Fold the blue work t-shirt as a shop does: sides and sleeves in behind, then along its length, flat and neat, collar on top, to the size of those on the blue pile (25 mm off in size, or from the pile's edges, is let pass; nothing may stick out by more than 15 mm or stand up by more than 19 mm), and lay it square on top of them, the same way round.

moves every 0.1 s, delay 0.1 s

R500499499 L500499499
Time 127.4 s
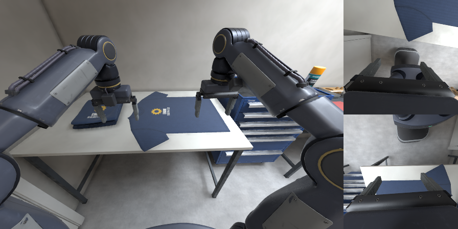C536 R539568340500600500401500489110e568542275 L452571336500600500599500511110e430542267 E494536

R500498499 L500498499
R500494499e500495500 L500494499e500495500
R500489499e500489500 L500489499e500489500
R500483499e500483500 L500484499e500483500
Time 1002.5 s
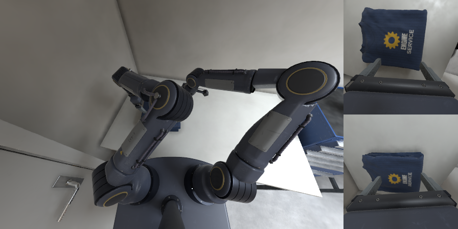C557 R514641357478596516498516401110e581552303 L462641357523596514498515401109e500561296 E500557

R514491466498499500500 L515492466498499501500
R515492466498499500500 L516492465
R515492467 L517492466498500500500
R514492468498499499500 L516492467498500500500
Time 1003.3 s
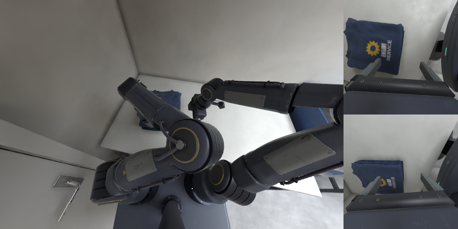C557 R526635331479597511499511401110e586541276 L476635331521597511500511401109e512559268 E500557

R511495479 L512496478
R510496481499499500500 L511497481499500500500
R508497484 L508497485
R505498489499500500500 L506497489499500500500
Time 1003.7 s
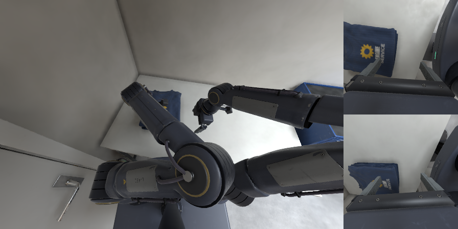C557 R531633323479597509500510400110e583537264 L481634323521597509500510400109e515560257 E500557

R502498494 L503498493
hold
hold
L499500500
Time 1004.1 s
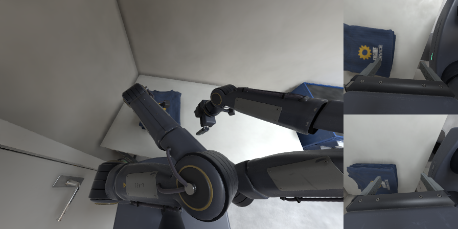C557 R532633321479597509500509400110e582536259 L482633320521597509500509400109e515561253 E500557

hold
hold
L499500500
hold
hold
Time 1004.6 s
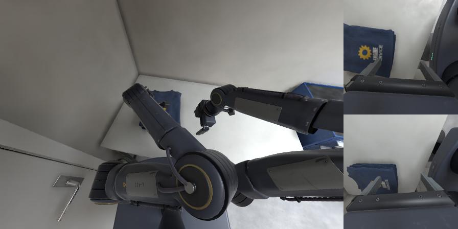C557 R532633321479597509500509400110e582536259 L482633321521597509500509400109e515561254 E500557

hold
hold
hold
hold
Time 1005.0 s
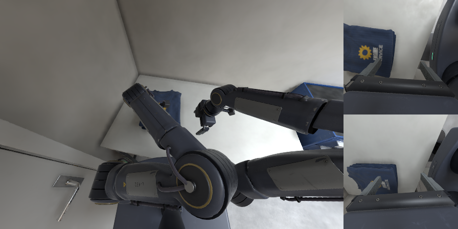C557 R532633321479597509500509400110e582536259 L482633321521597509500509400109e515561254 E500557

hold
hold
hold
hold
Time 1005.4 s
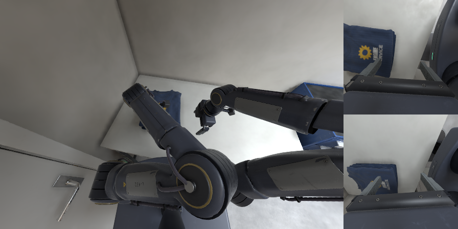C557 R532633321479597509500509400110e582536259 L482633321521597509500509400109e515561254 E500557

done
